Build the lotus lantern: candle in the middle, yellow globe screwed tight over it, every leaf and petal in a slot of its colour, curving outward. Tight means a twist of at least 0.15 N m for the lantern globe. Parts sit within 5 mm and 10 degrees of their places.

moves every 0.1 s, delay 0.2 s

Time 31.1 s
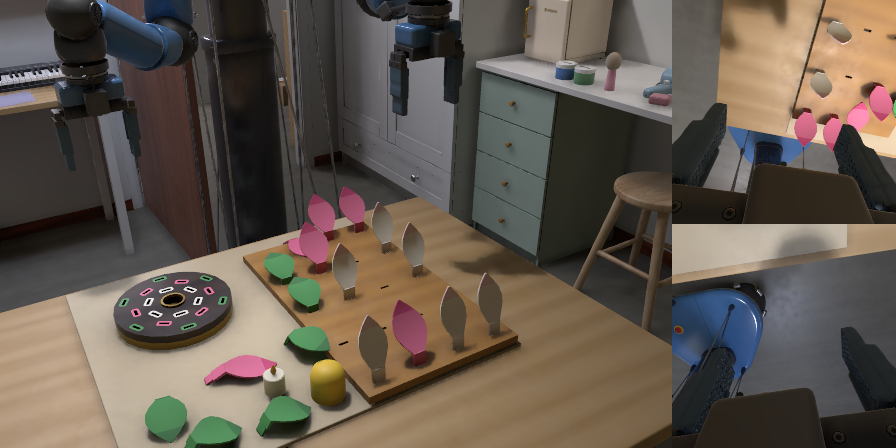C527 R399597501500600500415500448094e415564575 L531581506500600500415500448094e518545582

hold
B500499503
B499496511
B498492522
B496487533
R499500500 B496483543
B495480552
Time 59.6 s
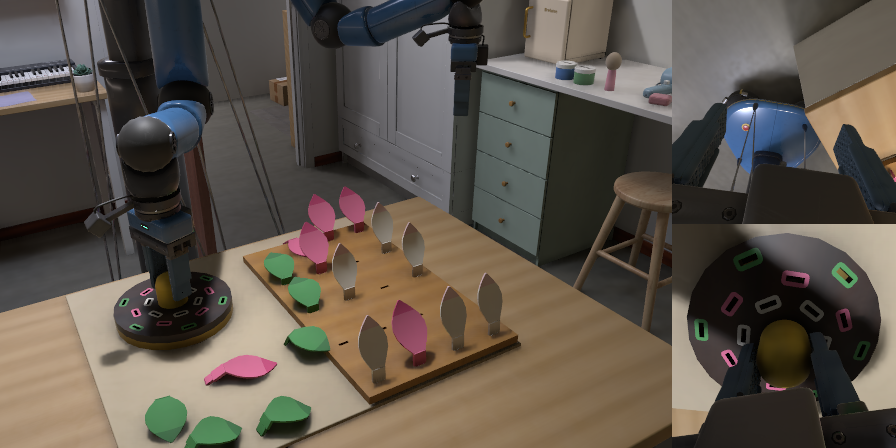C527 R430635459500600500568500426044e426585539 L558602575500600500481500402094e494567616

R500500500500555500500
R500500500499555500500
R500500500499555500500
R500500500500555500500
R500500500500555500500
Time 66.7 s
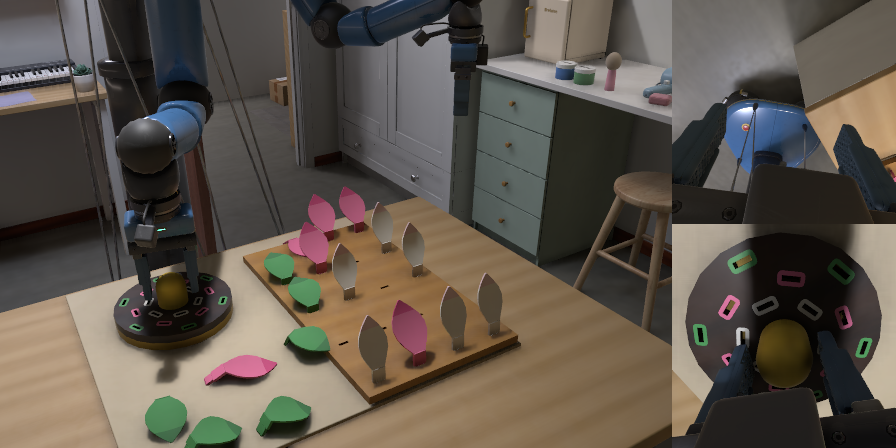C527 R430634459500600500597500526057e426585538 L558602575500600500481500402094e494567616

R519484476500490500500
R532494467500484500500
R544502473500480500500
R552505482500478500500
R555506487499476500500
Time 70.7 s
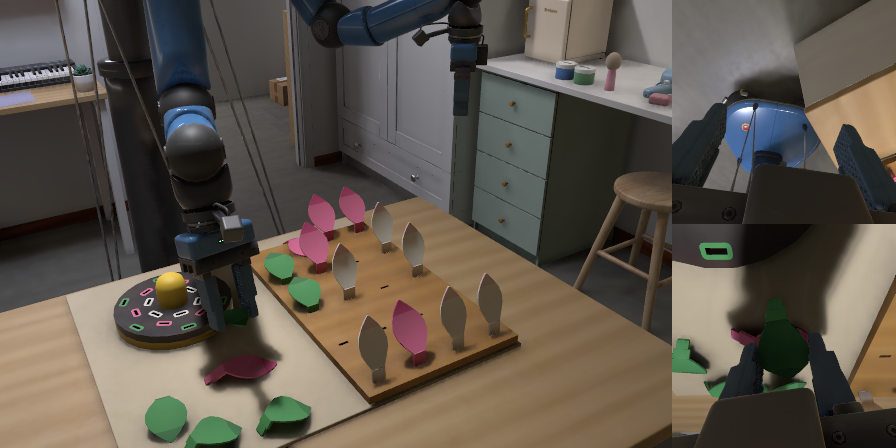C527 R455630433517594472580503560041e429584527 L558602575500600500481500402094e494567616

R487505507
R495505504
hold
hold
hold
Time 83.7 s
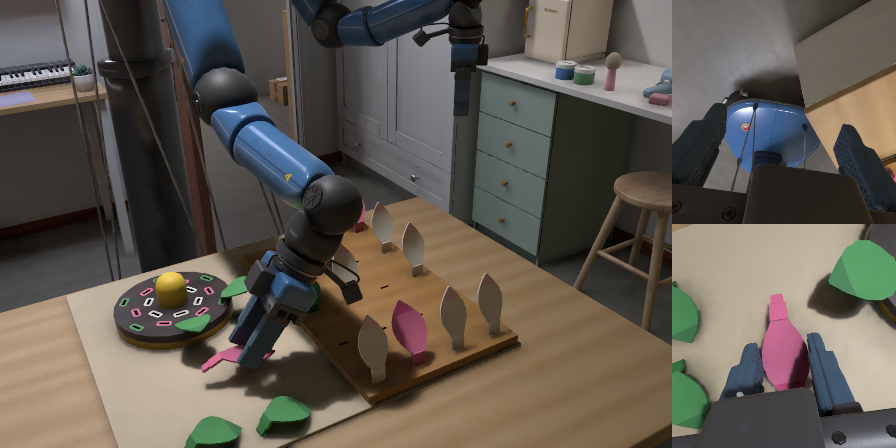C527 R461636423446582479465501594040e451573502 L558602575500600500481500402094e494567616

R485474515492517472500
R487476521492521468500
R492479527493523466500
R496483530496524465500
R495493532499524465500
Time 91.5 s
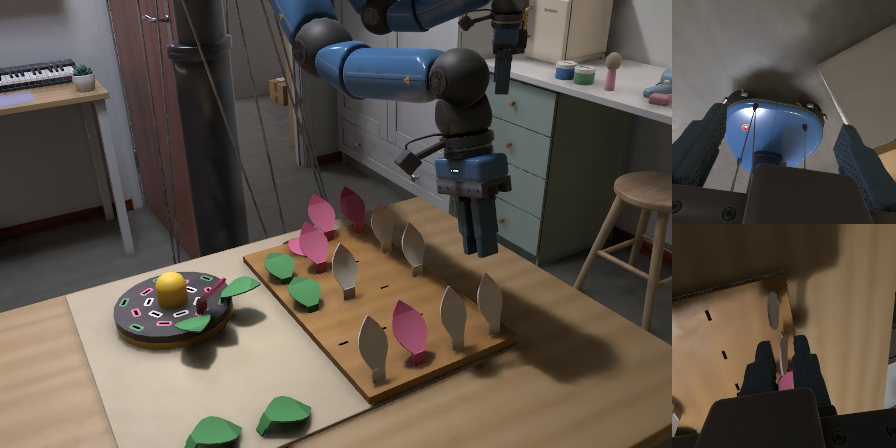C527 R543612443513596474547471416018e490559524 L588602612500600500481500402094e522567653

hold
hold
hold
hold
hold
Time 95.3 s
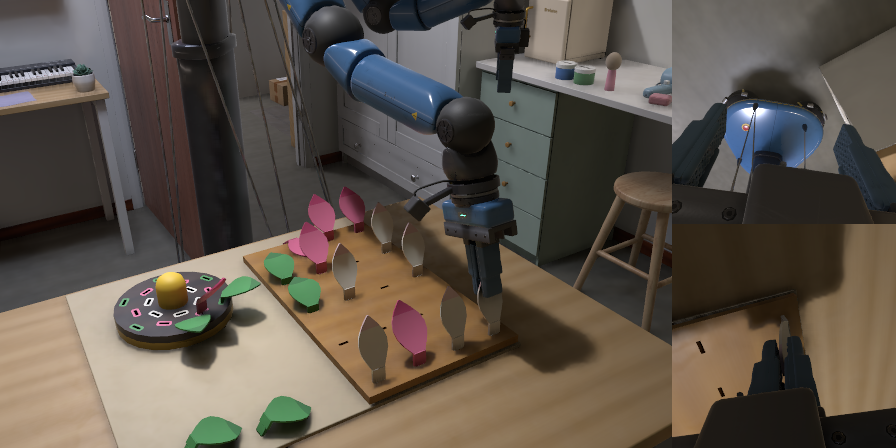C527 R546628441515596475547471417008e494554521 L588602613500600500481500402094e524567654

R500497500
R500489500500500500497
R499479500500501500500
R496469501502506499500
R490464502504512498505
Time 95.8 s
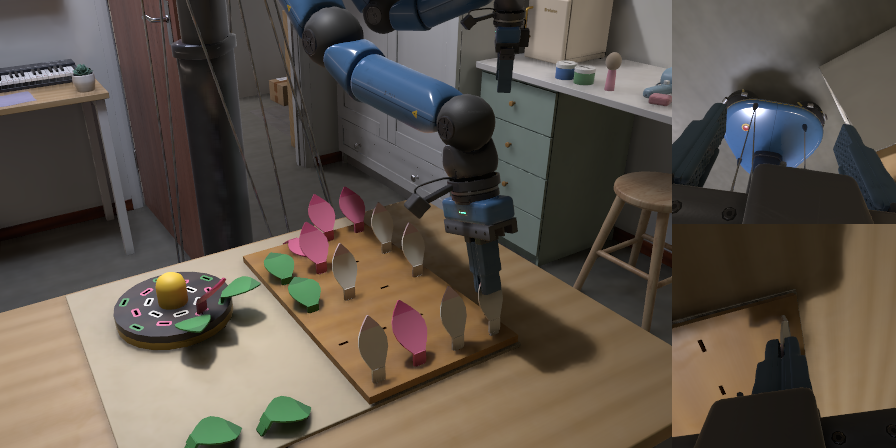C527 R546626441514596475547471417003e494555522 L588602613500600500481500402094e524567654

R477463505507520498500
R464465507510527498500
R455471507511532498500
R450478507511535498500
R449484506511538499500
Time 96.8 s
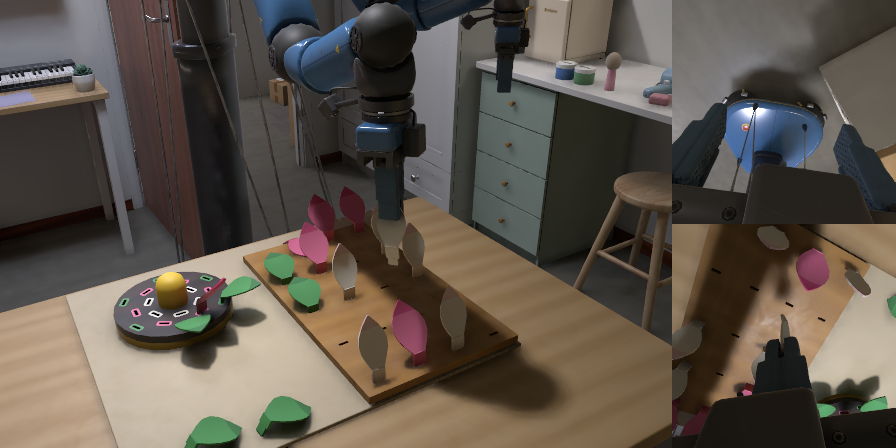C527 R509598445503600494451496413003e479561520 L588602613500600500481500402094e524567654

R452498495499541501500
R453500496499542502500
R452502498498542502500
R452503500498541502500
R451504503498540503500
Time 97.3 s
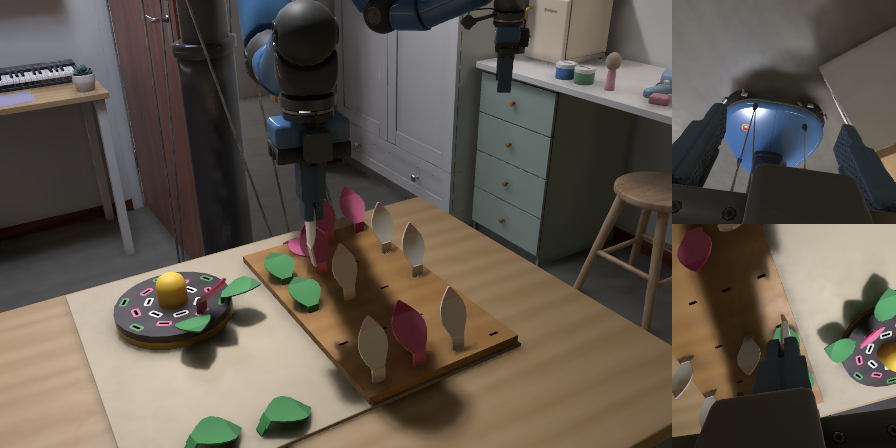C527 R483597442498600495403496474003e469562519 L588602613500600500481500402094e524567654

R451506505499540503500
R450510508500539502500
R451514510500537502500
R453521512504535503500
R458528513508532503500
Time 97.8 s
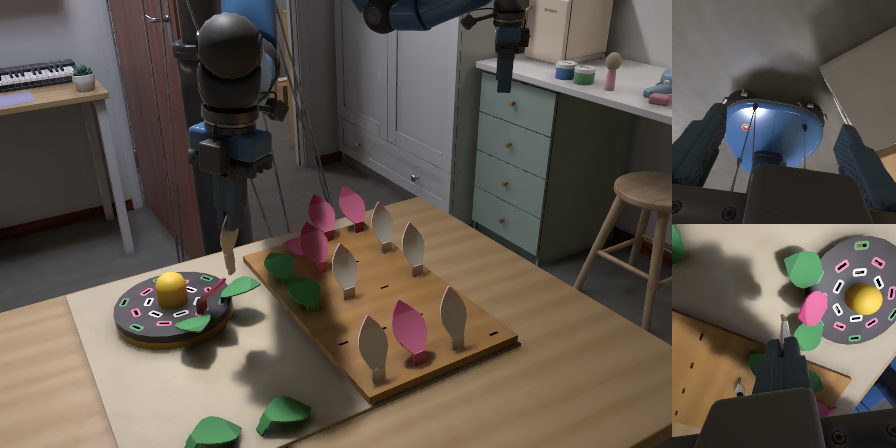C527 R456600443490599497413493549003e459565521 L588602613500600500481500402094e524567654

R471532511510525502500
R484532507509517501500
R493525504506509501500
R498516502503504501500
R500507501
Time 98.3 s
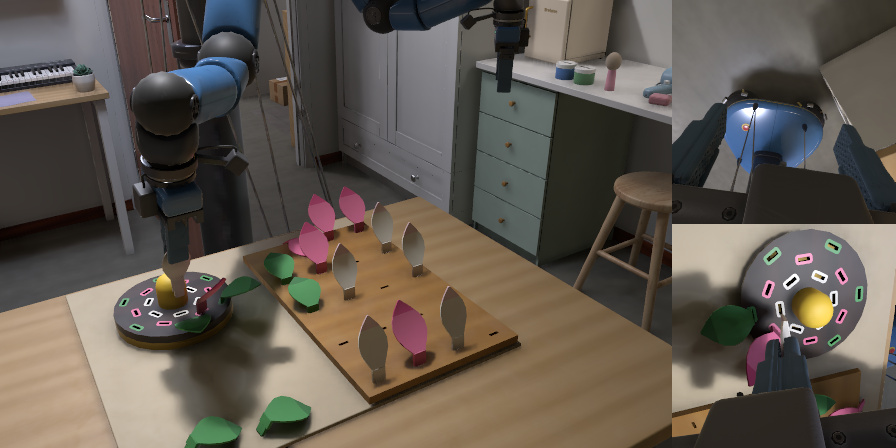C527 R437616448489598517450480584003e451562518 L588602613500600500481500402094e524567654

R501502500500500500500
R500500500
hold
hold
hold
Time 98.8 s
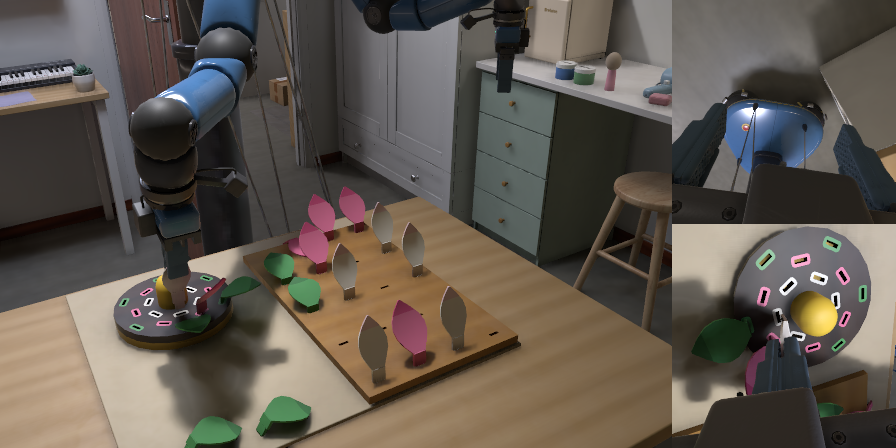C527 R436620448489597520453477585003e451561516 L588602613500600500481500402094e524567654

R501500500
R501502499
R501504498500499499500
R500505498
R499505499
R500505500
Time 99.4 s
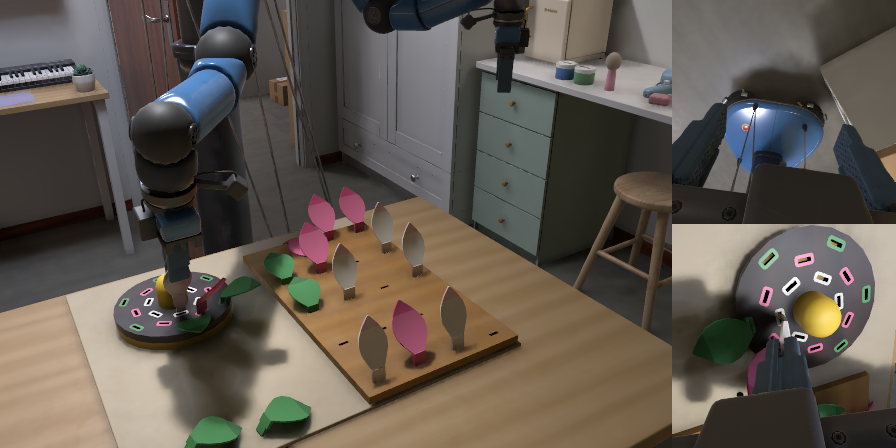C527 R437621448489597520453477585003e450560516 L588602613500600500481500402094e524567654

R500505500
R500505500
R500504500
hold
hold
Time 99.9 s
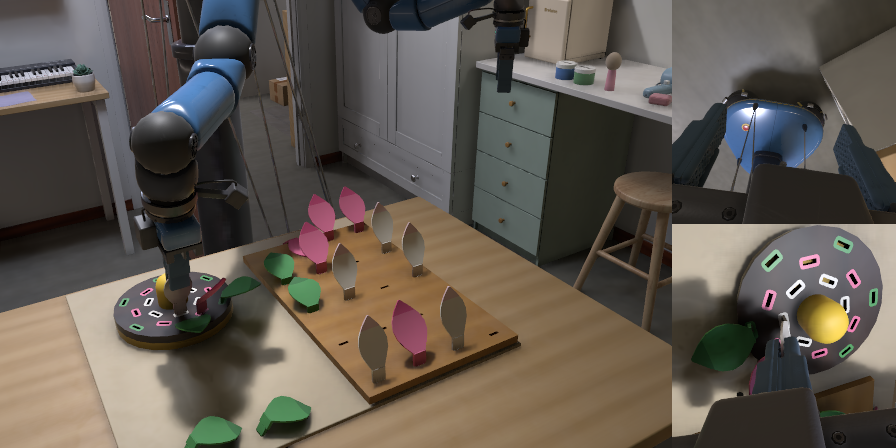C527 R437625448489597520452477585003e450560515 L588602613500600500481500402094e524567654

R500499501500500500513
hold
hold
R500500500
hold
hold
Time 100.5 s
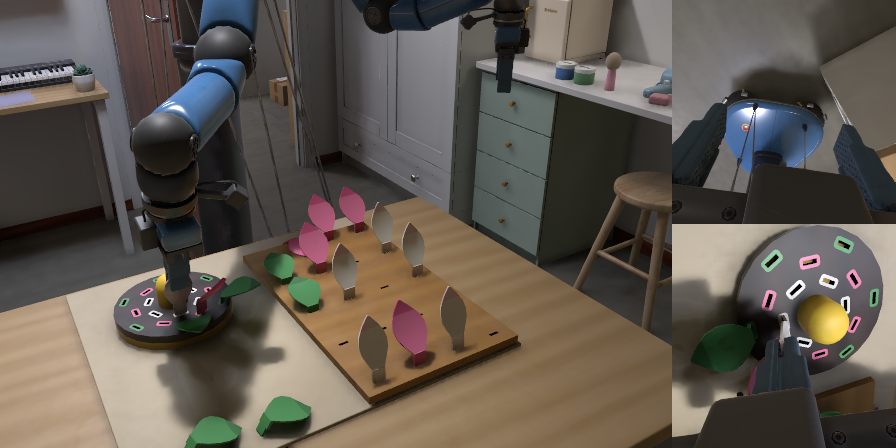C527 R437625448489597520452477585003e450560515 L588602613500600500481500402094e524567654

hold
R500495499
R501489498500500500540
R508485498499496499540
R517484499498490497530
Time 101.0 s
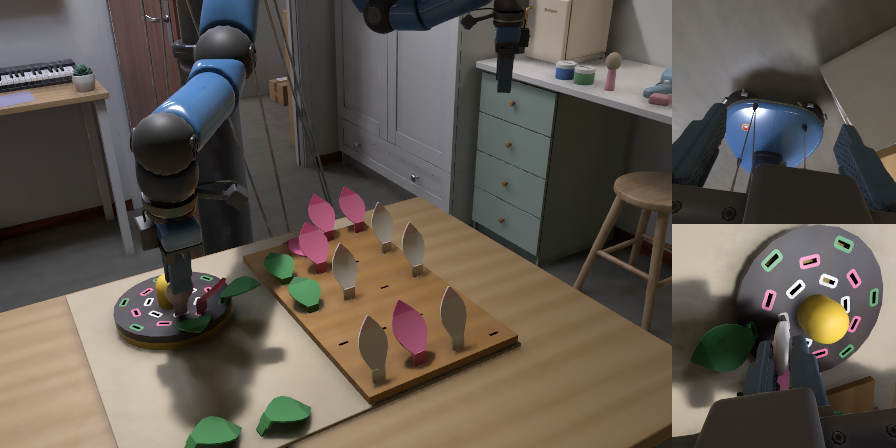C527 R437624448489597520452477585016e450560515 L588602613500600500481500402094e524567654

R526488506496481494500
R532494516493470491500
R533498521491463490500
R533501521489460491500
R532505518488459493500
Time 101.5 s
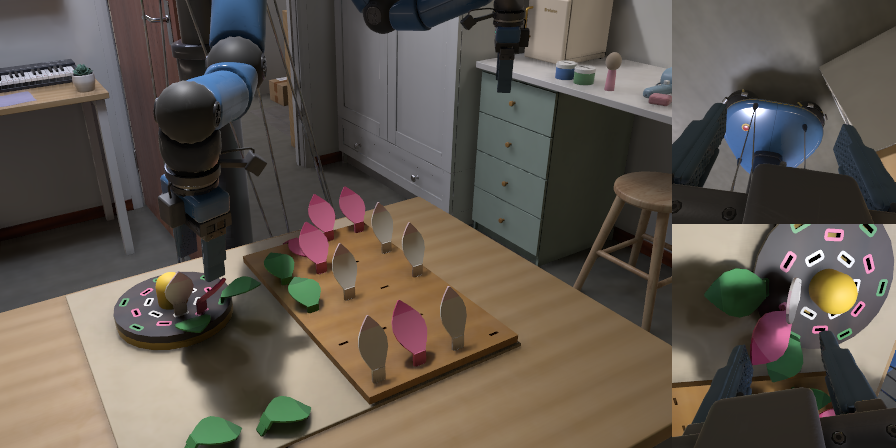C527 R447617450493599511428487569060e454567523 L588602613500600500481500402094e524567654

R532508515487458494500
R532511512485459496500
R534514509484460499500
R533516507486465501500
R531516506488472501500
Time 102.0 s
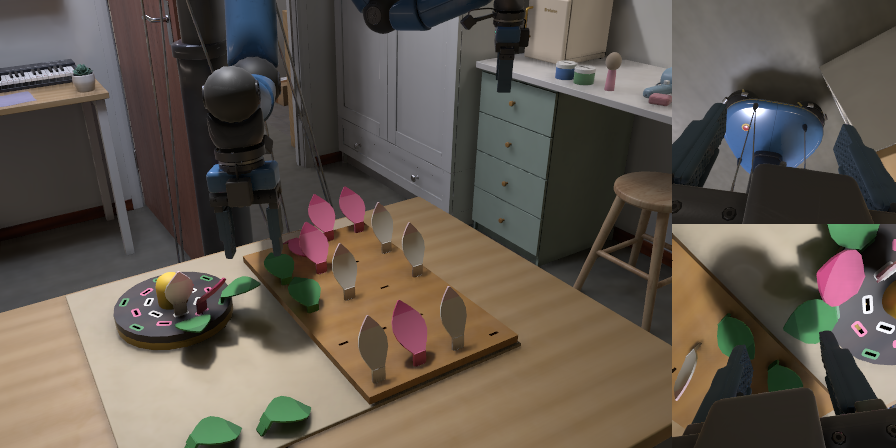C527 R465620460507599487400507498060e458579546 L588602613500600500481500402094e524567654

R524515503491480501500
R513513500495490501500
R506509499498496500500
hold
hold
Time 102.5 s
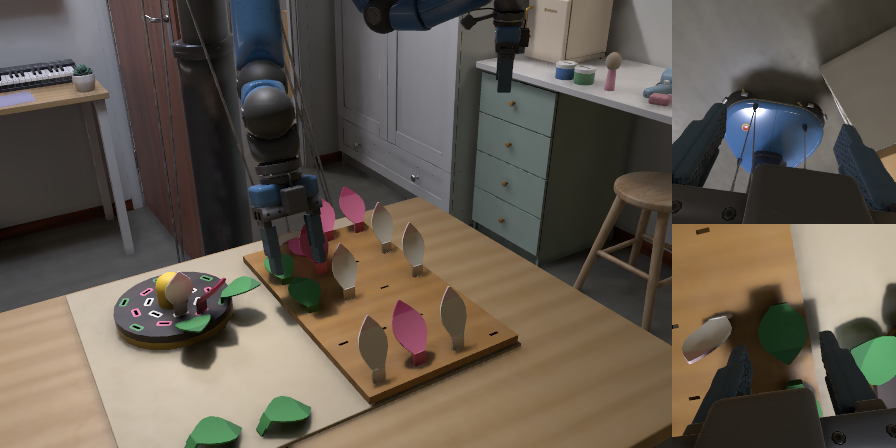C527 R479629463515595472412500453060e459583557 L589602613500600500481500402094e524567654

hold
R500504500
R500508498
R501514496
R501517495
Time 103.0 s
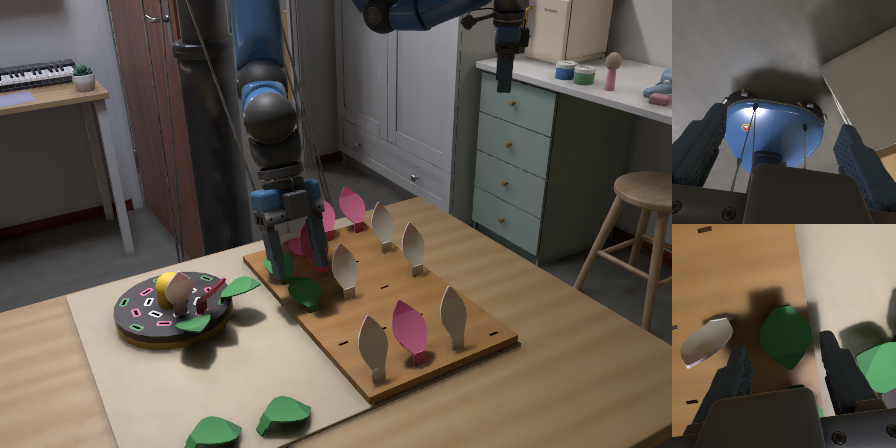C527 R480630462515595472412500452060e459583558 L588602613500600500481500402094e524567654

R501515495499500499500
R501510497499500499477
hold
R501500500
hold
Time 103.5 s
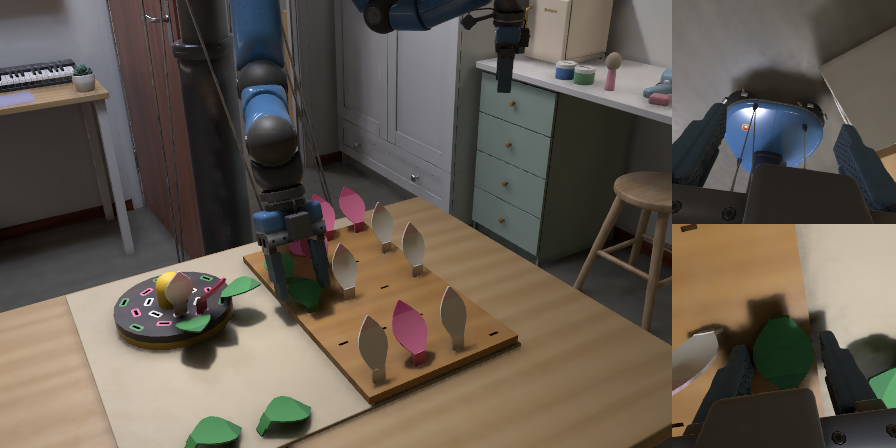C527 R480638460516595472412501452060e459583556 L588602613500600500481500402094e524567654

R500500500
hold
R500498500
R500490500
R499481502500501500500
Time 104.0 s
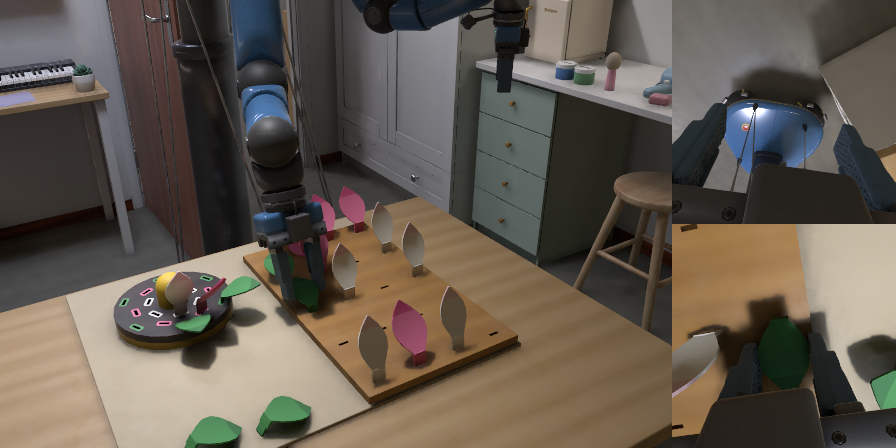C527 R480638460516594471412500452041e460583556 L588602613500600500481500402094e524567654

R496481512501506500500
R492486524503513499500
R481489530504522499500
R469490530505530500500
R461492524505534501500
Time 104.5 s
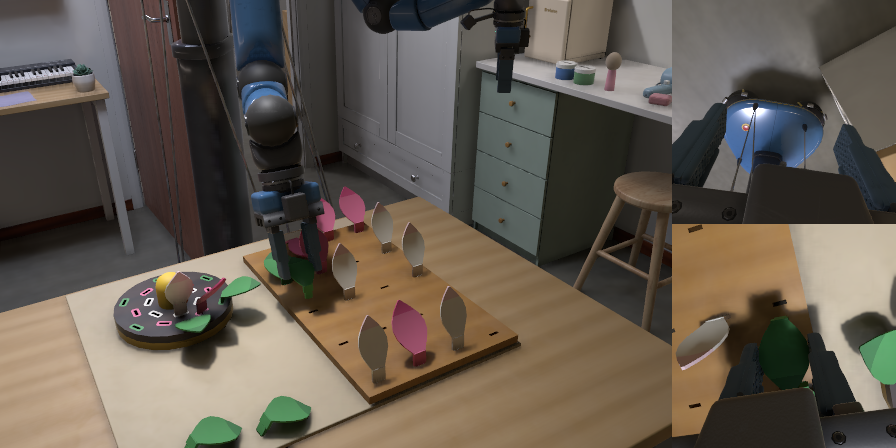C527 R479631465514595472408502461041e459584561 L588602613500600500481500402094e524567654

R456493517504536501500
R454495516502536502500
R456497517501534503500
R461502516500527502500
R469507513500519502500
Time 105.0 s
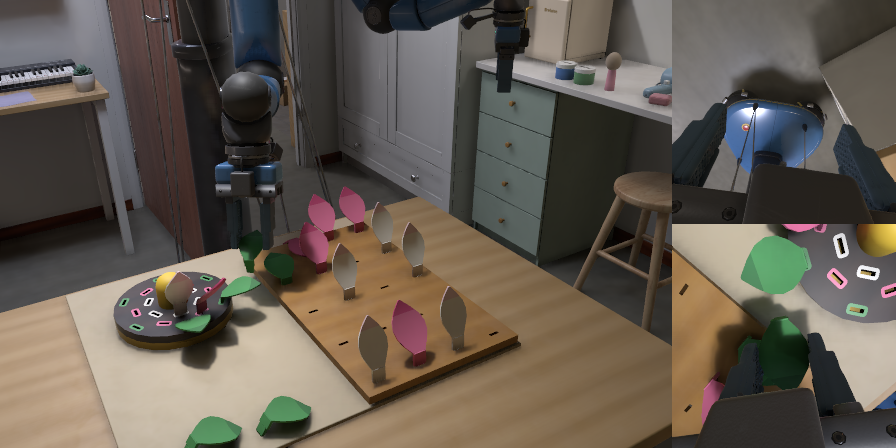C527 R457626477496597475403502523041e457585570 L588602613500600500481500402094e524567654

R480509505500511501500
R490508497
R496505495
hold
hold
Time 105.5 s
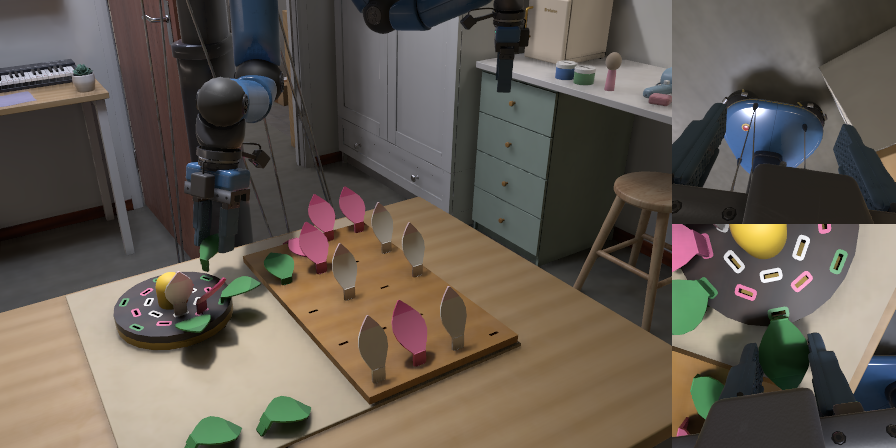C527 R443629482487597478415500552041e456585573 L588602613500600500481500402094e524567654

hold
R501500501
R502502501499500500500
R502504500498500501500
R501505500
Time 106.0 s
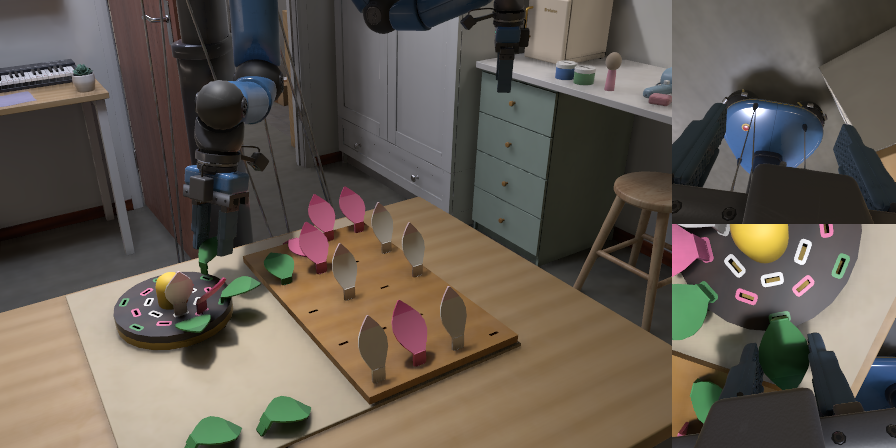C527 R443630481487597478414500552041e456585573 L588602613500600500481500402094e524567654

R500505500500500500500
R500505500
R500505500
R500506501
R500505501
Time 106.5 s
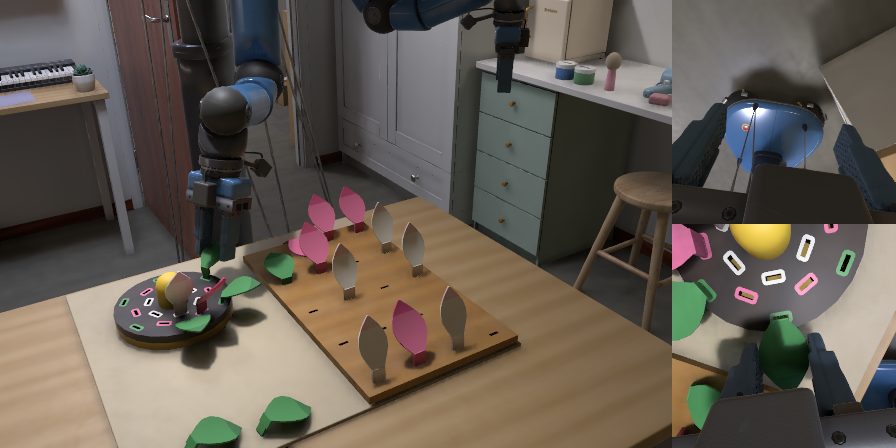C527 R443633481486596477414500552041e456585574 L588602613500600500481500402094e524567654

hold
R500500500
hold
hold
R500500500500500500515
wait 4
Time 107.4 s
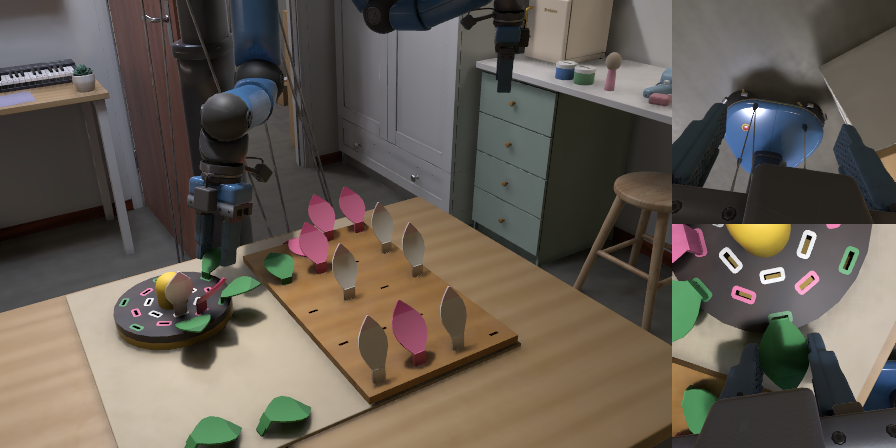C527 R443635481486596477414500552041e456585574 L588602613500600500481500402094e524567654

hold
R500497501
R501491503
R506485503500498500504
R518480500502491501500
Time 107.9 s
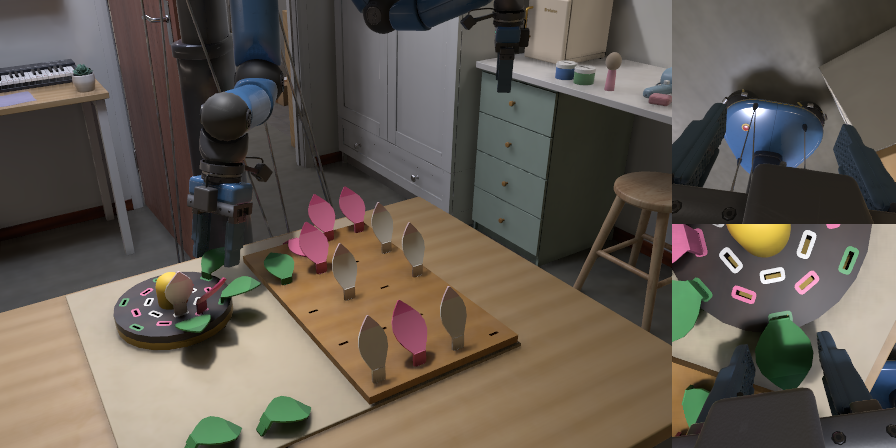C527 R443634481486596477414500552056e456585575 L588602613500600500481500402094e524567654

R530480497504482501500
R541484494506470500500
R548488496507461500500
R549491504507457499500
R547493512506458498500
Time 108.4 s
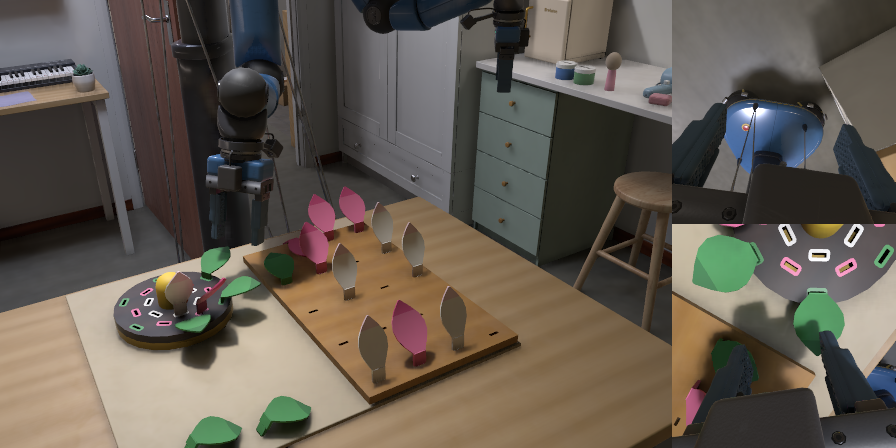C527 R456625481491597478404497526060e457585572 L588602613500600500481500402094e524567654

R543497517504464498500
R536501517502473498500
R524505512501484498500
R512507505501493499500
R504505501500498499500
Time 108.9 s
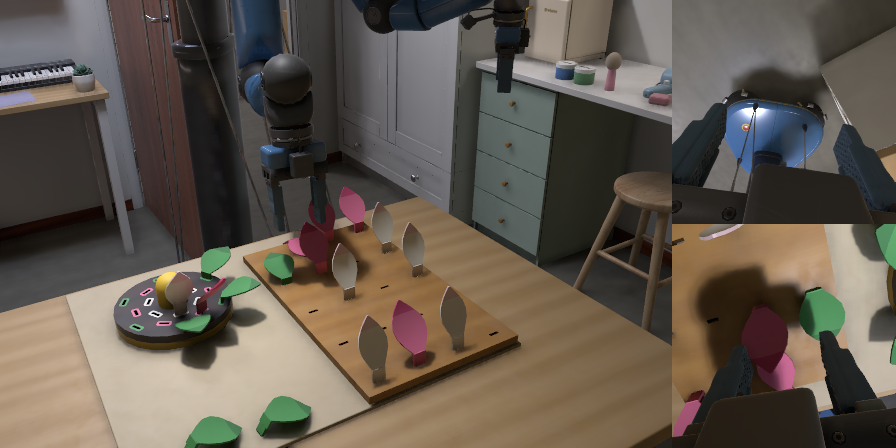C527 R480622488505599486410499457060e458585571 L588602613500600500481500402094e524567654

hold
hold
hold
R500504500
R500509499
